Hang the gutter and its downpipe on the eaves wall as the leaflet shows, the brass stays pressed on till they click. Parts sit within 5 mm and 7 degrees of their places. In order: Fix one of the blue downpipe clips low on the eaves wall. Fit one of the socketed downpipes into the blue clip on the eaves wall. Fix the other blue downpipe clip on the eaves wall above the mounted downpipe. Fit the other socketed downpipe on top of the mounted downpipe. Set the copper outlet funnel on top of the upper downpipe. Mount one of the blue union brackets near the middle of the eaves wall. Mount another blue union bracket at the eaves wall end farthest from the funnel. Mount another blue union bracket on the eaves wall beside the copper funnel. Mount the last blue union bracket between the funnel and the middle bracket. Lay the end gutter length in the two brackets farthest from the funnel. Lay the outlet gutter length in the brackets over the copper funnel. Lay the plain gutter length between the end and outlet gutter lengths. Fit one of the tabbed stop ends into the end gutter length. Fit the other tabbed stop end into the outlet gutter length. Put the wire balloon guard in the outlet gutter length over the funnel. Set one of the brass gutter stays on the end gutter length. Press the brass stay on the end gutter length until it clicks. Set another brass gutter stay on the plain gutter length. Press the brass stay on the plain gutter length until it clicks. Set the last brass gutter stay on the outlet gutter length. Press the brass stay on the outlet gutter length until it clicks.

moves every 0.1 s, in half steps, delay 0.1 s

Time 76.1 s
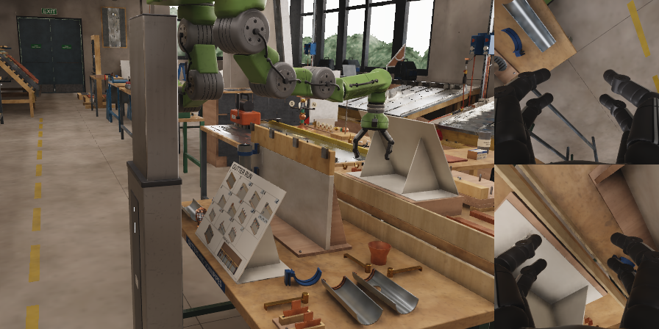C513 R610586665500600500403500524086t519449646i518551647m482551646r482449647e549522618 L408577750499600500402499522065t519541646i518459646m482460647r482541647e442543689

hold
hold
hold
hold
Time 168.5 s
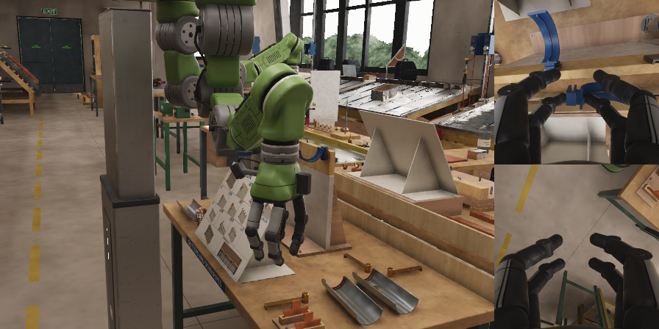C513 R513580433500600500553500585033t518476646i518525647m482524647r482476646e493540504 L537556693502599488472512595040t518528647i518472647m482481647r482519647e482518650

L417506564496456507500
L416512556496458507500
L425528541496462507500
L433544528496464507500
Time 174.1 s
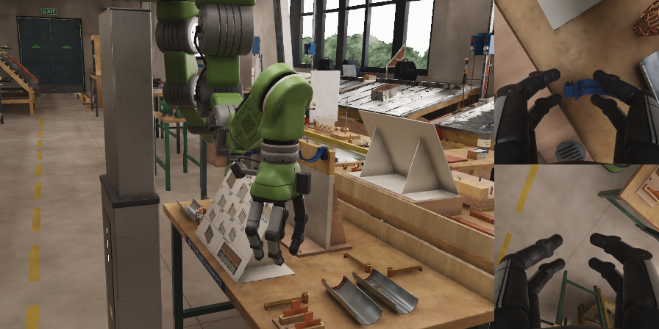C513 R513580434500600500553500585033t518476646i518525647m482524647r482476646e493540504 L489643707499597475401502513040t518528647i518472647m482472647r482528647e462558655

L492476529528498483500
L493484527527498484500m500501500
L496496522521498487500
L499514511
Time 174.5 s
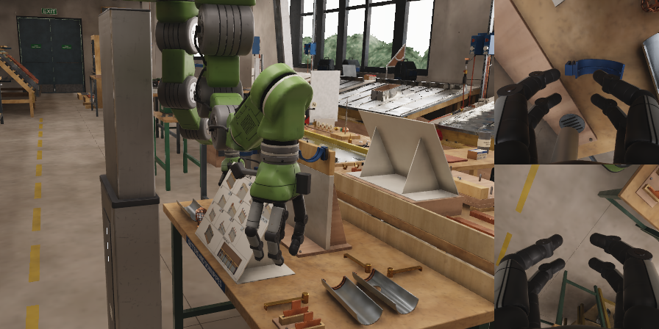C513 R513580433500600500553500585033t518476646i518525647m482524647r482476646e493540504 L489638713510599493401511512040t518528647i518472647m482472647r482528647e457561646

L503528503504500499500
L502522501
hold
hold
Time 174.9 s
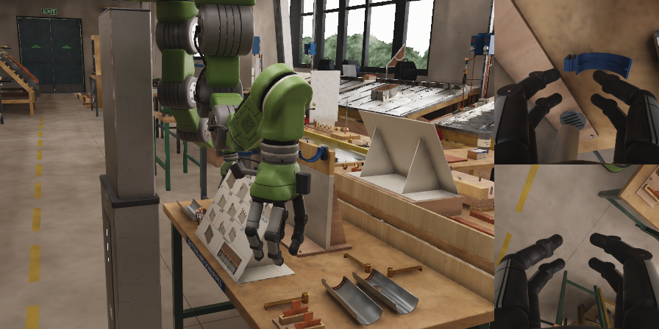C513 R513580434500600500553500585033t518476646i518525647m482524647r482476646e493540504 L489642714513599498402513513040t518528647i518472647m482472646r482528647e457562645

hold
hold
hold
L510522497
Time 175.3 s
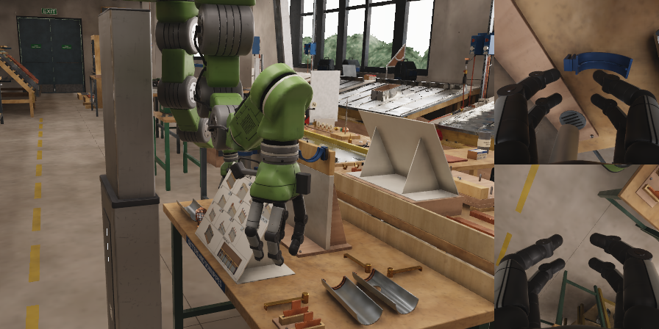C513 R513580433500600500553500585033t518476646i518525647m482524647r482476646e493540504 L489642714513599498402513513040t518528647i518472647m482472647r482528647e457563645

L518546497501502498500
L516552499
L510544499
L504524499
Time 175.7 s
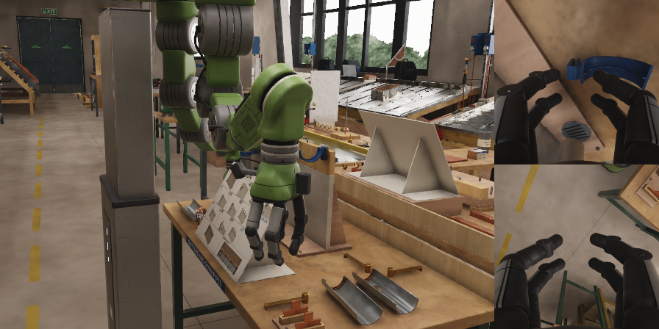C513 R513580434500600500553500585033t518476646i518525647m482524647r482476646e493540504 L492651714514599498402514514040t518528647i518472647m482472646r482528647e458563647

hold
hold
hold
hold
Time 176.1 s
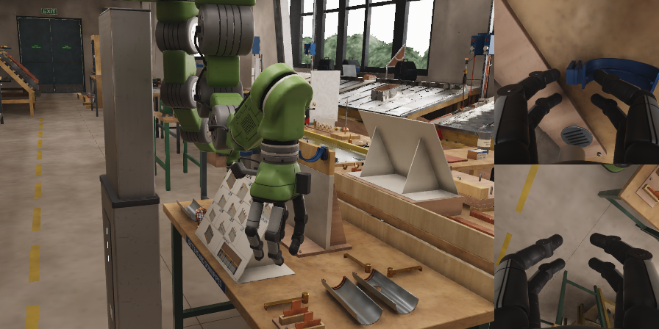C513 R513580434500600500553500585033t518476646i518525647m482524647r482476646e493540504 L493653714514599499402514514040t518528647i518472647m482472647r482528647e458564648

Lt500494500i500506500m500505500r500494500
Lt500489500i500511500m500511500r500488500
Lt500488500i500512500m500512500r500487500
Lt500488500i500512500m500512500r500487500
Lt500493497i500512496m500509497r500490496
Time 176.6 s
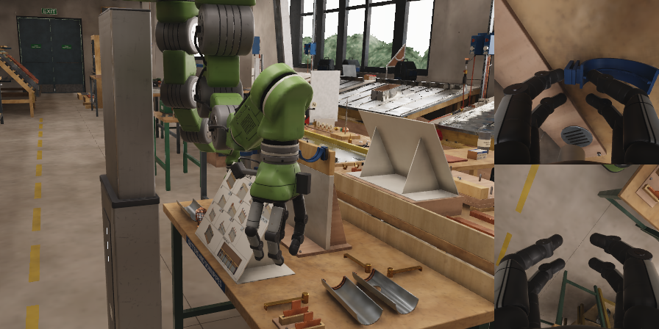C513 R513580434500600500553500585033t518476646i518525647m482524647r482476646e493540504 L493653714514599499402514514025t518520647i518478647m482481647r482519647e458564647

Lt500479489i500534482m500527485r500473484
Lt500466478i500550464m500539470r500461469
Lt500463475i500552460m500536470r500464470
L498492501t500461475i500553459m500536471r500464471
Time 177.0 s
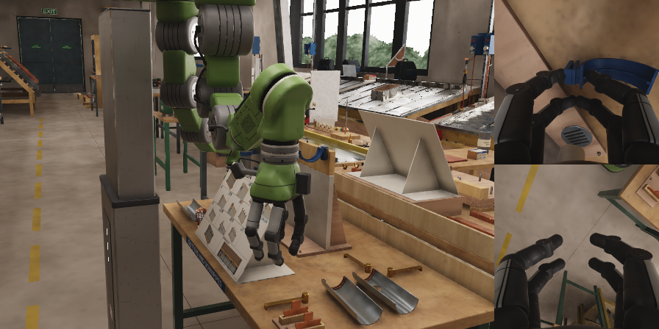C513 R513580433500600500553500585033t518476646i518525647m482524647r482476646e493540504 L493653714514599499402514514021t518517646i518480647m482495641r482504641e458564647

L496476501t501463476m500536472r500465473
L494464500t501463477
L494460500i500553460
L496470499
